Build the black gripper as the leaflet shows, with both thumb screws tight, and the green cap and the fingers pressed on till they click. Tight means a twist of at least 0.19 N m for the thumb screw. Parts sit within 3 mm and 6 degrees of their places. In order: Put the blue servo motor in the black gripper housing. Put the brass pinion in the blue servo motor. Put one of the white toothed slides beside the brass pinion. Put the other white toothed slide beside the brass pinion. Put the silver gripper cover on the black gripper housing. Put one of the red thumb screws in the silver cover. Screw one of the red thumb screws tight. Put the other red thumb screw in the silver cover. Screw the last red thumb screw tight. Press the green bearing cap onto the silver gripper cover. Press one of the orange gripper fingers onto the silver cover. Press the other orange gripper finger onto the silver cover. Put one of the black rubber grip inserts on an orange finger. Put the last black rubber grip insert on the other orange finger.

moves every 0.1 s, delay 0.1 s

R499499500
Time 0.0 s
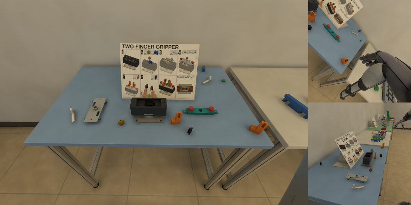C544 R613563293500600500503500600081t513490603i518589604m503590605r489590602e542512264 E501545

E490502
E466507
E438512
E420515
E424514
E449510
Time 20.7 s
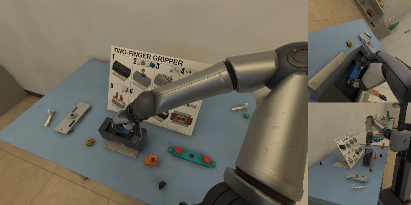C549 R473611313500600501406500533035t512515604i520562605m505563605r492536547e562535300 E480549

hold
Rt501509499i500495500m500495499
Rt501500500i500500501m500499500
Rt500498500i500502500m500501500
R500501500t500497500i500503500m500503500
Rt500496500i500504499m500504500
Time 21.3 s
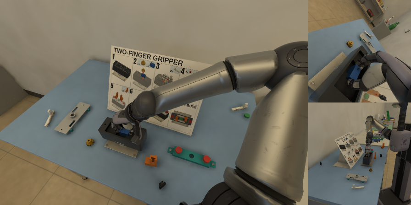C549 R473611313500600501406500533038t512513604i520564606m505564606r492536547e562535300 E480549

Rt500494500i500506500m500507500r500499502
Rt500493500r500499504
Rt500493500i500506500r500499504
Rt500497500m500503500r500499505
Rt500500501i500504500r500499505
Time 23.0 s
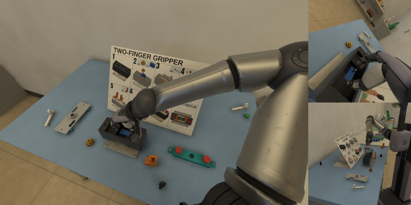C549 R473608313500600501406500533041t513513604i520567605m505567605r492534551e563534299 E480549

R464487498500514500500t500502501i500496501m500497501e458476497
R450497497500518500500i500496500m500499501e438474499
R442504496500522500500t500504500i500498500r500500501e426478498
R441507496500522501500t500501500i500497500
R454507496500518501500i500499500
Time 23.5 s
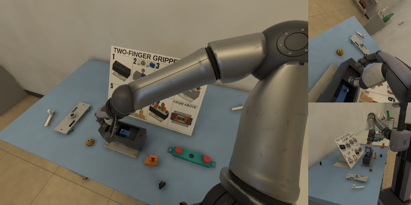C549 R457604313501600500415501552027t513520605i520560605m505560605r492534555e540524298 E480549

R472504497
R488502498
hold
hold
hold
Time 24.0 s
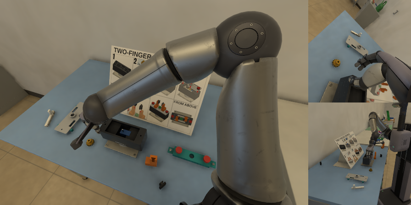C549 R448605312500600500422500563027t513520605i520559605m505560605r492534555e531523297 E480549

R494502499500502500500
R488505499500505500500
R481514498500508500500
R476523498500510500500
R472534498500511500500
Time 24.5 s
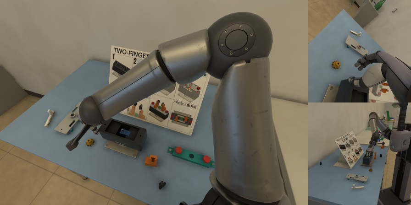C549 R445607312500600500425500566027t513520605i520559605m505560605r492534555e527524297 E480549

R471541498500511500500
R475540498501509500500e458524504
R482534498501506500500e469522505
R491522499e482515504
hold
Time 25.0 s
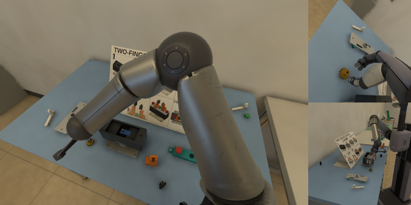C549 R435622312500600500434500575027t513520605i520559605m505560605r492534555e509532298 E480549

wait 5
R500500499
hold
hold
R501504499500501501500
R501508499499501501500
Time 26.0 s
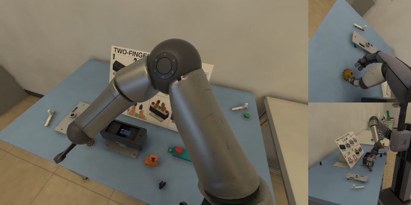C549 R434624312500600500435500576027t513520605i520559605m505560605r492534555e508533298 E480549

R501512499
R500512499
R500509499
hold
hold
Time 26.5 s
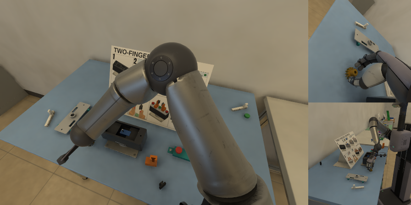C549 R434628312499600499435500576027t513520605i520559605m505560605r492534555e507535299 E480549

Rt500504500i500496500m500496500
Rt500505500
Ri500496500m500496500
Rt499504500i500496500m500496500
Rt499504500i500496500m500496500
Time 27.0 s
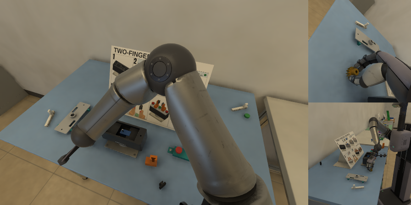C549 R434628312499600499435500576019t513524605i520556605m505556605r492534555e507535299 E480549

Rt500504500i500496500m500496500
Rt500505500i500501500m500496500
Rt500500499i500501500m500496500
Rm500496500
R499500500t500504499i500498500m500499500
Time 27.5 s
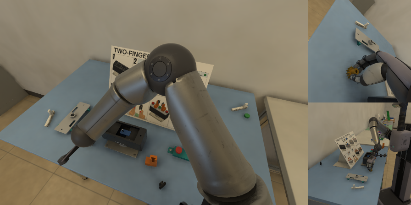C549 R434628312499600499435500576012t512527605i520554605m505550605r492534555e507535299 E480549

Rt501509498i500495499m500498499r500500499
Rt501514496i499493498m500497497r500500497
Rt501513496i499494498m500495497
hold
Rr500500498
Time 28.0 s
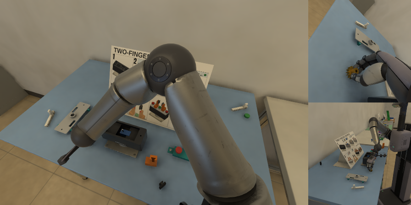C549 R434628312499600499435500576008t512530604i520552605m505549604r492534553e507535299 E480549

Rr500500498
Rr500500498
hold
Rr500500498
R500498499
R500488499
R500476499t502512496i499494498r500501498
R500461500
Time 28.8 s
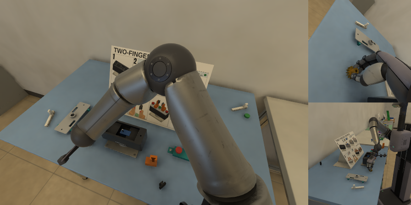C549 R434628312499600499435500576008t512530604i520552605m505549604r492534549e507535299 E480549

R501450499m500495498
R504446499i499493498r499501499
R507447499t501512496e529479492
R514457500500499500500
R521468501500498500500
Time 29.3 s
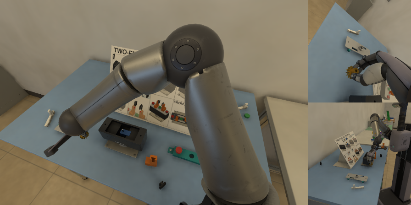C549 R435610312499600500436500576008t513530604i520552605m506549604r491535547e515526295 E480549

R534480503
R545487503500497500500
R557492503500497500500e559494500
R564495504500496500500
R565498503499496500500
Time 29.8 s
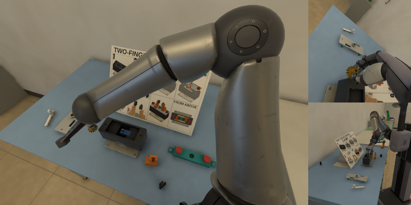C549 R451601313499600500433499574008t512530604i520552605m506550604r491535547e537521294 E480549

R560501503499496500500
R545507501
R530511500
R515510500500499499500
hold
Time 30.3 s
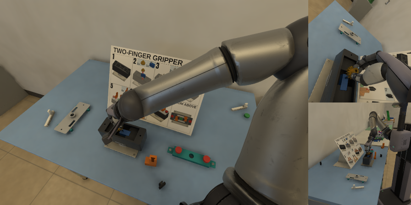C549 R471603314498600499430499571008t512530604i520552605m506550604r491535547e554523293 E480549

hold
hold
hold
R499500499499501500500
R498500500499502501500
R498501500
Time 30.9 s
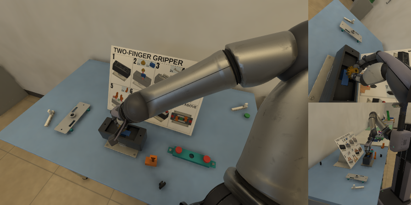C549 R472604314499600499430500571008t512530604i520552605m506550604r491535547e555524293 E480549

R498502500
R499503499
R499504499
R499504499
R499505499
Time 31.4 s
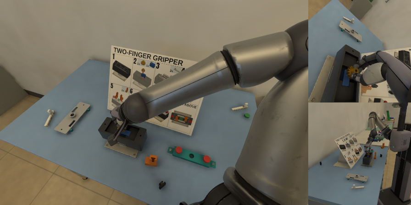C549 R472605314498600498431500572008t512530604i520552605m506550604r491535547e554524294 E480549

hold
hold
Rt502512495r500501500
hold
hold
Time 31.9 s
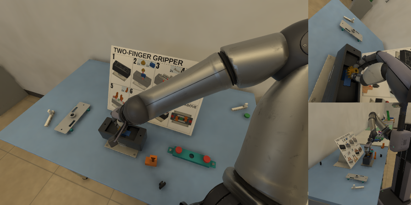C549 R471606314498600498431500572008t513531604i520552605m506550604r491536547e554524294 E480549

hold
hold
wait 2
R499502500
R499505500500500501500
R499507499501500501500
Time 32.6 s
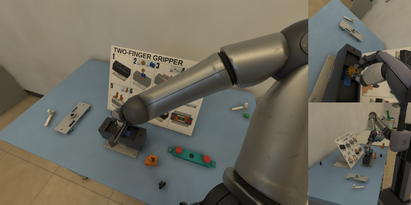C549 R471606314498600498431500572008t513531603i520552605m506550604r491536547e554524294 E480549

R499508499
hold
R499503499t502509497i499494498m499496499
Rt501503499i500498499m500499499
R499501499t500499500i500501500m500501500
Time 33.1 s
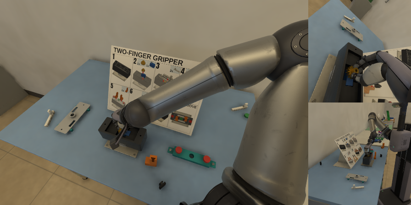C549 R471609314497600499431498572007t513531603i520552605m505549605r491536547e553525296 E480549

Rt500498500i500502500m501503500
Rt500497500i500504500m500504500
Rt500496500i500505500m500505500
Rt500495500
Ri500504500
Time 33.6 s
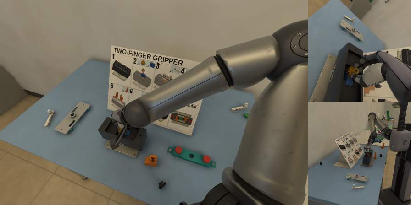C549 R471609314497600499431498572013t513528603i520555605m505553604r491536547e553525296 E480549

Rt500495500i499500500
Rt500498500i500499500
Rt500500501
Rt500501500
hold
Rt500501500
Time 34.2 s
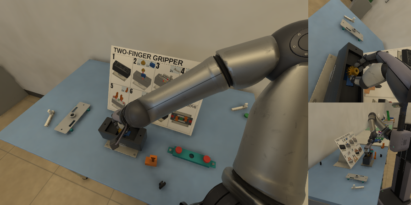C549 R471609314497600499431499572019t513525604i520557605m505555604r491536547e553525296 E480549

hold
R500498500m501501501
R500488500
R502477501m501500501e512494489
R509467503500501500500t500499500m499500500r500499503e523494484
R519462506500502500500t500498500r500499504
R535463512500504500500m499501500r500499504e551512482
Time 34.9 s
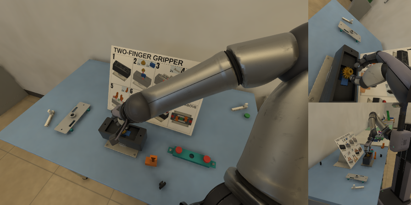C549 R473602315497600499431499573019t513525604i520557605m506556605r491536548e556524293 E480549

R548466516500505500500r500499505e565533487
R557469519500506499500t500499501e572553492
R561470520500506499500r501499504e568565492
R562471520499506499500e559569490
R563471521499507499500e548566487
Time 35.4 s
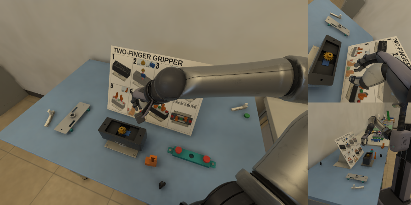C549 R492589321496600500436498577022t512522605i520557605m505557605r492534554e580537288 E480549

R563471521499507498500e538558485
R564470522500507498500e528547483
R564470521500507498500e522541484
R564469522500507498500
R564470522500507498500
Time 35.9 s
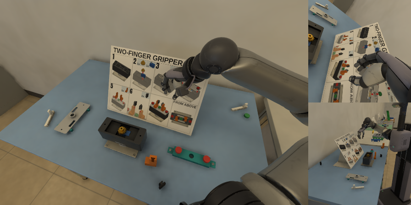C549 R519576330497600499444499583022t512522605i520557605m505557605r492534555e596562281 E480549

R564470522500508499500
R564469522500508499500
R563470521500508499500
R559473520500507498500
R554479519500506498500
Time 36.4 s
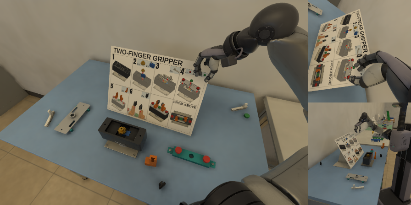C549 R542566338498600499452500587022t512522605i520557605m505557605r492534555e598567278 E480549

R545488516500505498500
R537498513500504499500
R529511510500504499500
R525523509
R526538509501503499500
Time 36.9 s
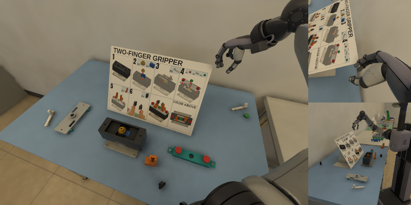C549 R559564344499600499457500590022t512522605i520557605m505557605r492534555e599569276 E480549

R529550510501503499500
R532558510500504500500
R533562511500504500500e505533478
R533563511500504500500e504531476
R533563511500504499500
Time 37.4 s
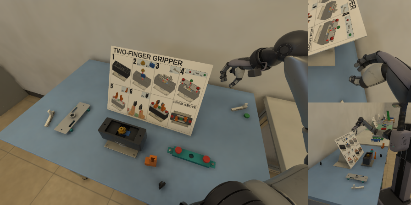C549 R572587348499600499462500592022t512522605i520557605m505557605r492534555e601584269 E480549

R534563511500504499500
R533563511500504499500
R532562510
R529558509501503499500
R522549507
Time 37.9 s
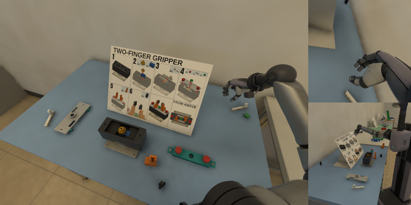C549 R584609352499600499466501594022t512522605i520557605m505557605r492534555e602590263 E480549

R515538505e498511494
R507523502
R503511501500501500500
hold
R499500500
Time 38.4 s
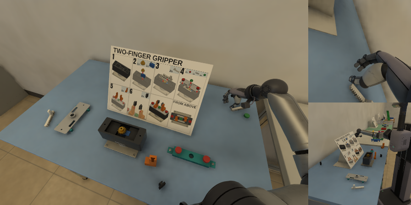C549 R590622354500600500467500595022t512522605i520557605m505557605r492534555e601594260 E480549

hold
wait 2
R508498501500501500500
R519496503500502500500
R535494506500504499500
R547492507500506499500
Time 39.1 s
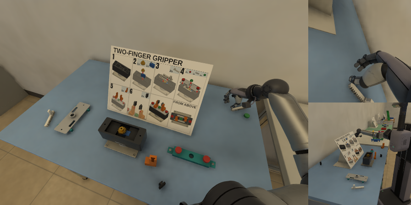C549 R591621354499600500468500595022t512522605i520557605m505557605r492534555e601594261 E480549

R552493508501507499500
R550495507501506500500
R539500506501505499500
R526505504
R514506502500502499500
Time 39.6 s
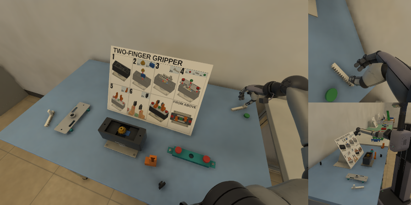C549 R611620357500600500476500597022t512522605i520557605m505557605r492534555e601589264 E480549

hold
hold
hold
hold
R499506500
R499513500
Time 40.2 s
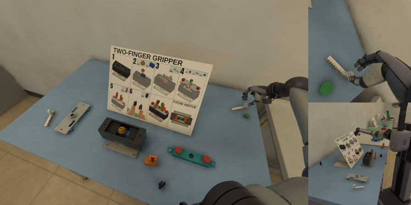C549 R614621357500600500477500597022t512522605i520557605m505557605r492534555e601589265 E480549

R499518500
R499519500e499506501
R499514499
hold
hold
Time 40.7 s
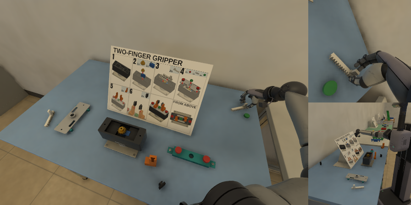C549 R614628358500600500477500597022t512522605i520557605m505557605r492534555e601591264 E480549

Rt500505500i499496500m500496500
R499499500t500506500m500495500
Rt500506500i500495500m500495500
Rt500506500i500495500m500495500
Rt500505500i500495500m500495500
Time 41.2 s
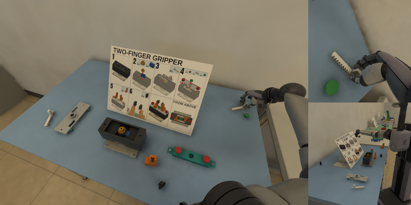C549 R614628358500600500477500597012t513528605i520553605m505552605r492534555e601591264 E480549

Rt500505500i500495500m500495500
Rt500501500i500495500m500499500
Rt500504498i500499499m500498499
Rt501511496i499497498m500496497r500500499
Rt502518493i498495497m499493496r500500497
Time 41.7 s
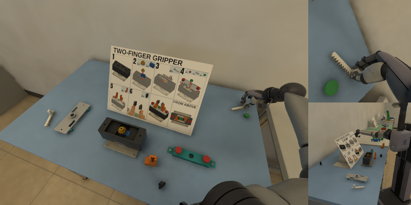C549 R614628358500600500477500597006t513530605i520548605m505549606r492534555e601591264 E480549

Rt502519493i498492497m499492496
Rt502517493
Rr500500498
Rr500500498
Rt501516494r500500498
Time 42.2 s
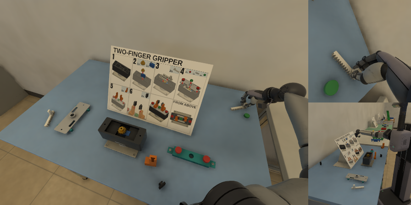C549 R614628358500600500477500597003t513533604i519549605m505548605r492534552e601591264 E480549

hold
Rr500500498
R499498500
R497488499500499500500
R493475498500496500500r499501498
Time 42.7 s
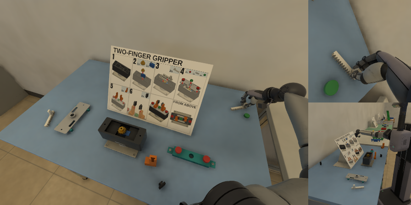C549 R614628358500600500477500597003t513533604i519549605m505548605r492534549e601591264 E480549

R481461494500491500500
R469452491500485500500
R458448487499480500500
R452447485499477500500r500501499
R448446484499475501500
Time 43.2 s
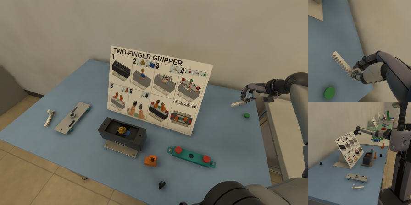C549 R604612355500600500462500592003t513533604i519549605m505548605r491535547e601588265 E480549

R447446484499474501500
R447445484500474501500
R447446484500474500500
R447446484500474500500
R446446483499474500500
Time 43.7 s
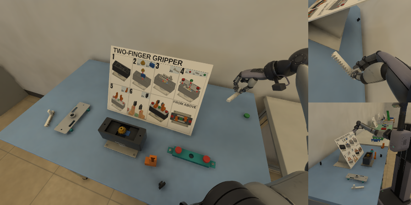C549 R586593350500600500436500576003t513533604i519549605m505548605r491536546e601584268 E480549

R447446484499474501500
R447447484499474501500
R448452484500475501500
R450457484500476501500
R457469486500480501500
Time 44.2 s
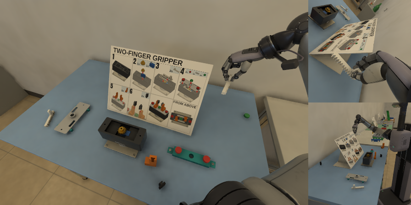C549 R564571343500600499411500547003t513533604i519549605m505548605r491536546e599569277 E480549

R464480489499483501500
R464491489499483500500
R460499488499480500500
R453507486500477500500
R448513484500475501500t500515494i499491497
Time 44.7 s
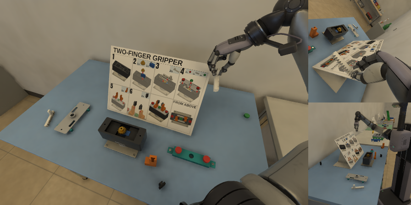C549 R548565338500600499402500522003t513533604i519549605m505548605r491536546e596562281 E480549

R446518483500474501500
R446520483500474501500
R446521483500474501500
R445520483500474501500
R445521483500474501500
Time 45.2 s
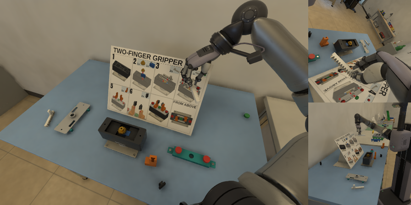C549 R528572332500600499401500487003t512533604i520548605m505549605r491536546e591557287 E480549

R445521483500474501500
R446521483500474501500
R446520483500474501500
R446520483500474501500
R445521483499474501500
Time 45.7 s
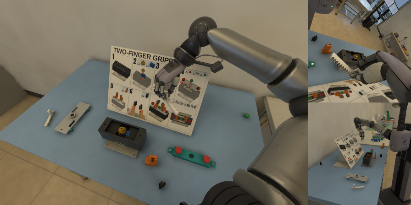C549 R508580327500600498410499456003t512533604i520548605m505549605r491536546e583552294 E480549

R445521483499473501500
R445521483500473501500
R446520483500474502500
R446521482500474502500
R446521482500474502500
